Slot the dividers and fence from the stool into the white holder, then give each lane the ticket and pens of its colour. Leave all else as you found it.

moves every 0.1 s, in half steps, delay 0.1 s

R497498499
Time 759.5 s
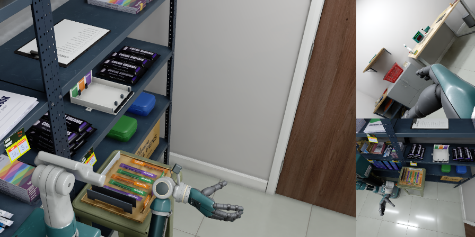C538 R557771508593505536536505407096t515488623i521606624m504606625r487607622l472604602e490830462

R497494499
R497486499e500486500
R497472499e499470498
R497458499e501458497
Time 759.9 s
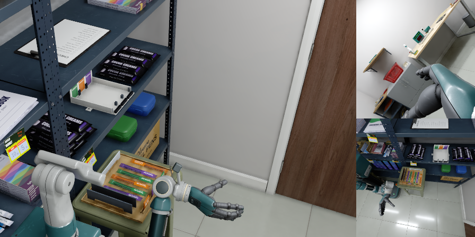C538 R557768508593505536536505407096t515488623i521606624m504606625r487607622l472604602e490827462

R497448499e501452504
R497442499e503450508
R497446499e502452506
R497454499e500456500
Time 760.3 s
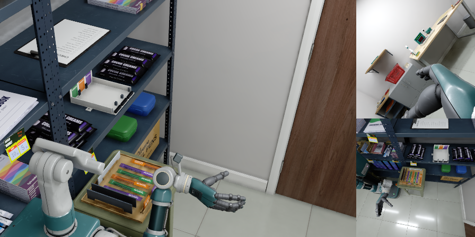C538 R557757508593505536536505407096t515488623i521606624m504606625r487607622l472604602e490817463

R497454497e500456500
R495454498e500456500
R496454499e503456501
R497458499e502458499
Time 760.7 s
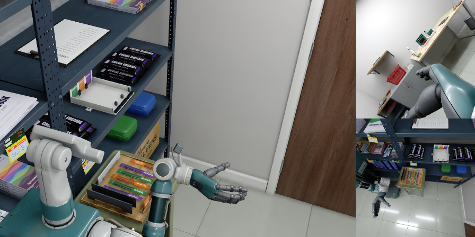C538 R557748508593505536536505407096t515488623i521606624m504606625r487607622l472604602e490807463

R497460499e501458497
R497458499e499458498
R497458499e499458498
R497466499e500460494
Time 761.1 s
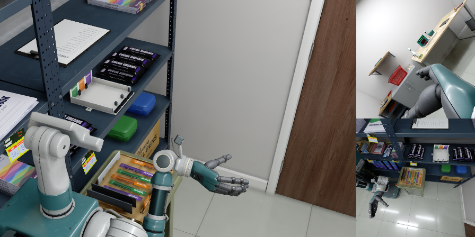C538 R557739508593505536536505407096t515488623i521606624m504606625r487607622l472604602e490799463

R497480499e499472492
hold
hold
R496498499
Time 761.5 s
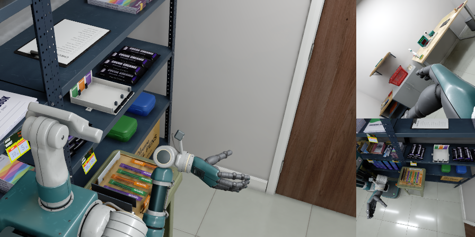C538 R557737508593505536536505407096t515488623i521606624m504606625r487607622l472604602e490795461

hold
hold
B500499501
B500497503
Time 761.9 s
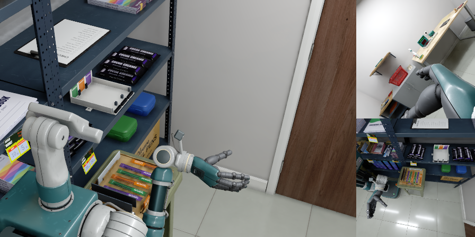C538 R557737508593505536536505407096t515488623i521606624m504606625r487607622l472604602e490795462

B499493508
B498489512
B497484517
R499498496 B497480521
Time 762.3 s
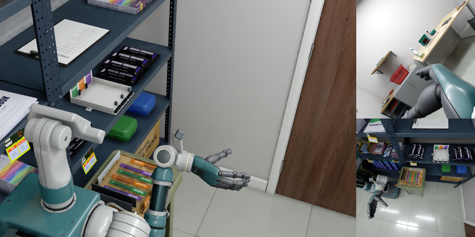C538 R558737510592505539539505408096t515488623i521606624m504606625r487607622l472604602e492795461

B497476525
B497473529
B496469533
B496466537
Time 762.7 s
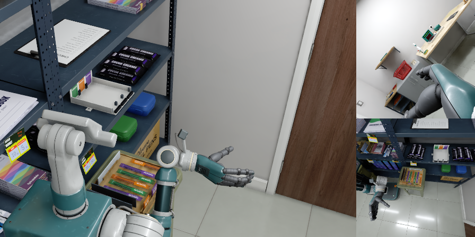C538 R561737515588505547546505412096t515488623i521606624m504606625r487607622l472604602e499795461

B495462541
B495459544
B495456548
B495453550
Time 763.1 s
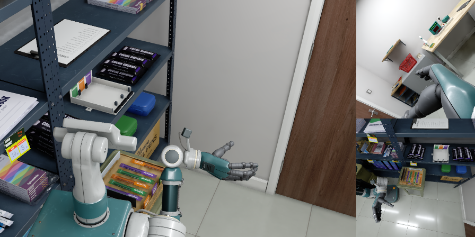C538 R563737523582505557557505418096t515488623i521606624m504606625r487607622l472604602e509795461

B495450553
B494447556
B494445559
B494444561
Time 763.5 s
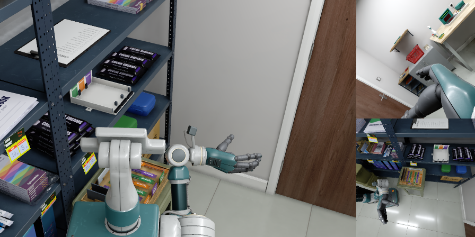C538 R566737533571505570570505428096t515488623i521606624m504606625r487607622l472604602e522795464

B494442562
B494440564
B494439566
B494438567
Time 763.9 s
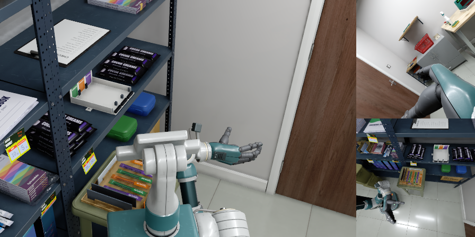C538 R566737544559505580580505441096t515488623i521606624m504606625r487607622l472604602e532795467

B494437567
B494436568
B494436568
B494436569
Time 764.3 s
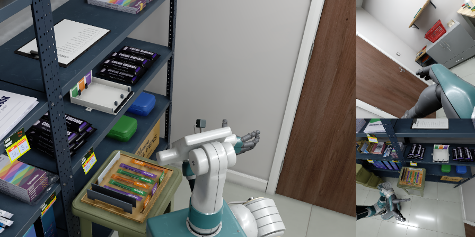C538 R564737558540505592591505460096t515488623i521606624m504606625r487607622l472604602e549795477

B494437568
B494437567
B494438566
B494439565
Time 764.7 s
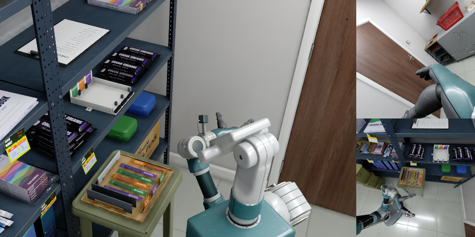C538 R560737570521505598598505478096t515488623i521606624m504606625r487607622l472604602e561795488

B494441564
B494443562
B494444560
B494446558
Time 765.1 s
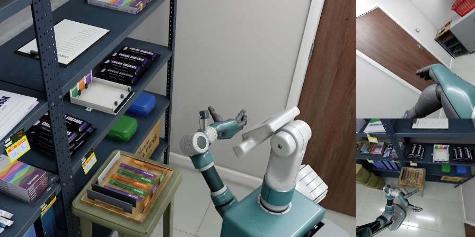C538 R553737581503505600600505496096t515488623i521606624m504606625r487607622l472604602e569795500

B494448555
B495451553
B495454549
B495457546
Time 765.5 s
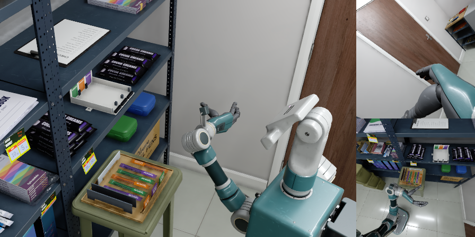C538 R547737589488505599599505512096t515488623i521606624m504606625r487607622l472604602e575795511

B495460543
B496463540
B496467536
B496471532
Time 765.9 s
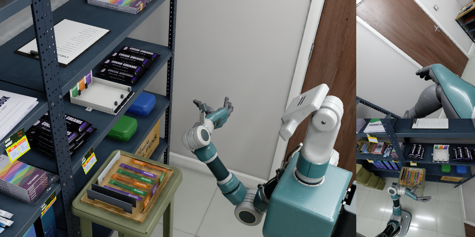C538 R541737594476505597597505524096t515488623i521606624m504606625r487607622l472604602e578795520

B496475528
B497478524
B497482519
B498486515
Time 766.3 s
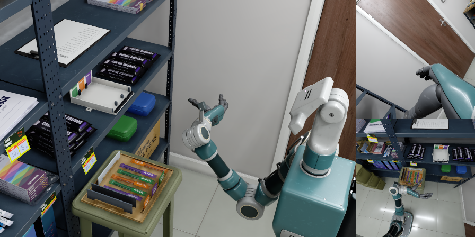C538 R537737596469505595595505531096t515488623i521606624m504606625r487607622l472604602e579795526

B498490510
B499494506
B500497503
B500496503
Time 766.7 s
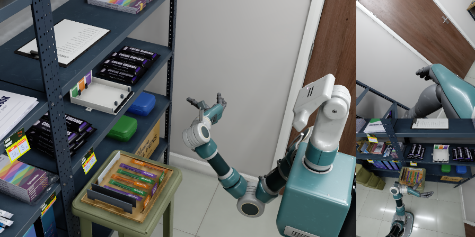C538 R536737597467505594594505533096t515488623i521606624m504606625r487607622l472604602e580795528

B501491505
B501485509
B502479513
B503473516
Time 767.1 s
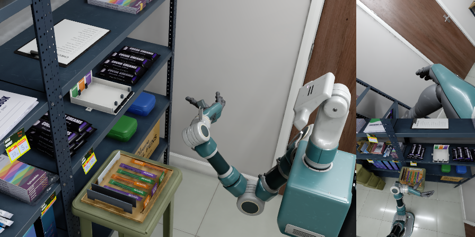C538 R534737600465505594594505535096t515488623i521606624m504606625r487607622l472604602e580795532

B503468519
B504463522
B504459525
B505455528
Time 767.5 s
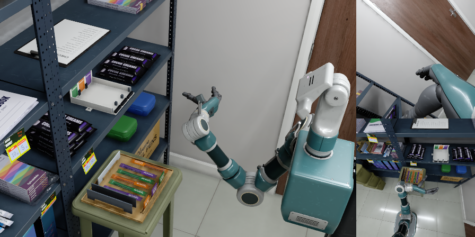C538 R531737608460505592592505540096t515488623i521606624m504606625r487607622l472604602e580795541

B505452530
B506448532
B506445533
B507443535
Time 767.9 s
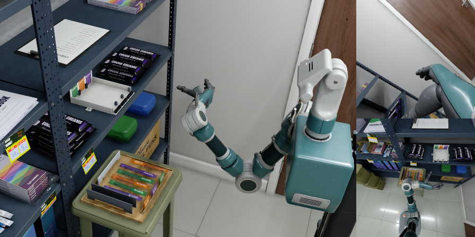C538 R524737622451505587587505549096t515488623i521606624m504606625r487607622l472604602e580795561

B507442536
B507440537
B507439538
B507439538
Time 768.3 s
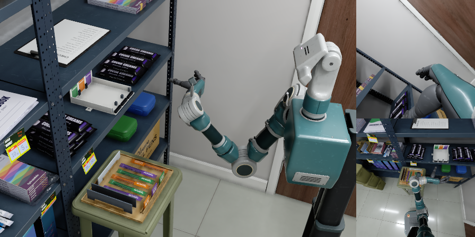C538 R515737635442505581581505558096t515488623i521606624m504606625r487607622l472604602e576795581

B507440537
B507441536
B507443535
B506445534
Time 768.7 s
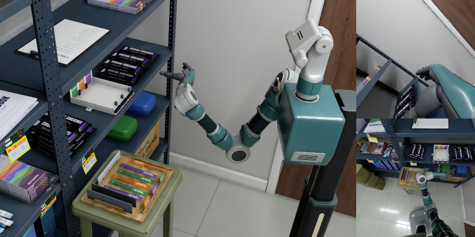C538 R504737648434505575575505566096t515488623i521606624m504606625r487607622l472604602e571795601

B506447533
B506450531
B505454528
B504458525
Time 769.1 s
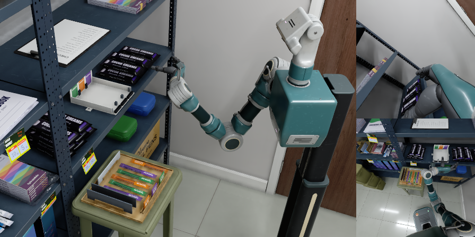C538 R494737658427505568569505573096t515488623i521606624m504606625r487607622l472604602e565795617

B504462523
B503467521
B503472517
B502477514
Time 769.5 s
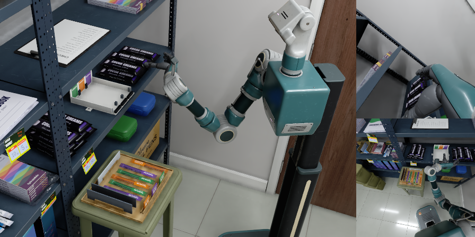C538 R487737664423505564564505577096t515488623i521606624m504606625r487607622l472604602e560795627

B502483510
B501489507
B500495503
hold
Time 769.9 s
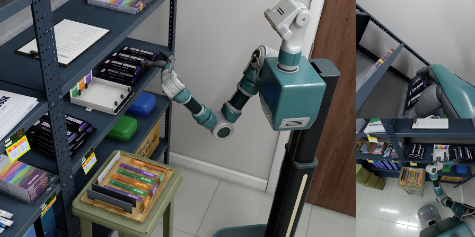C538 R484737666422505562562505578096t515488623i521606624m504606625r487607622l472604602e558795631

hold
hold
hold
hold
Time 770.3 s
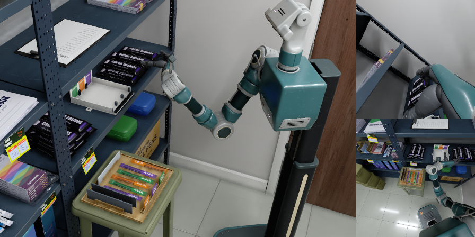C538 R484737666422505562562505578096t515488623i521606624m504606625r487607622l472604602e559795631

hold
Ri501500500r500487501l500497502
Ri502500500m501500500r500460494l502476507
Ri502500500m502500500r502440468l506444494
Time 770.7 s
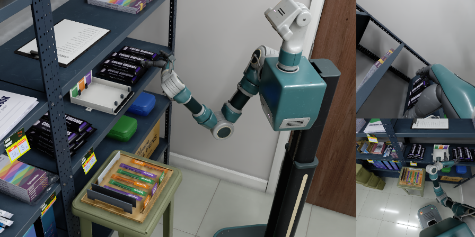C538 R484737666422505562562505578096t515488623i522605624m504606625r487588622l472596606e558795631

Rm502500500r503451451l507440465
Rr502478455l504465454
Rr501496477l501493468
Rl500501487
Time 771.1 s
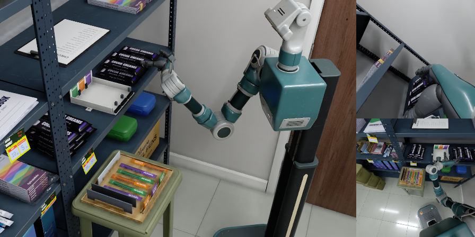C538 R484737666422505562562505578096t515488623i523606624m506606625r490540569l478538565e558795631

Rr500500498
R501496496r500500498l501500498
R496492491504494501500
R485484483508488502500l500501499
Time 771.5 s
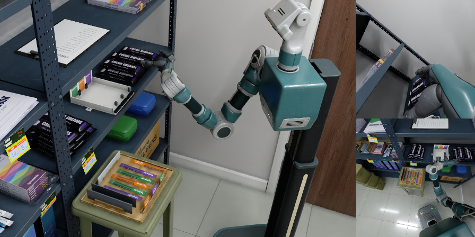C538 R483736665421505561561504579096t515488623i523606624m506606625r490540566l479539561e558795631

R475474473514482503500
R465464460520474502500
R456458444526466503500e489498533
R451454427532458502500e488496540
